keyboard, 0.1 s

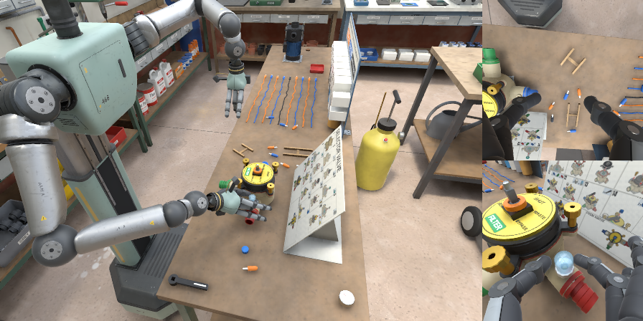R -2 741 649, 71 50 50, 58 -1 -82, 29, tips 0 -24 145, 23 88 140, 0 22 147, -23 88 141. L -38 573 1019, 0 100 0, 23 0 97, 57, tips 0 38 145, 23 -103 129, 0 -36 147, -23 -103 129. Base. Camera 857, -3 65 76, 100 5 0

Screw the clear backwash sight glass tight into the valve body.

R> f1 s1 q8 x1 index 0 1 -2 ring 0 3 -2 L> d1 s1
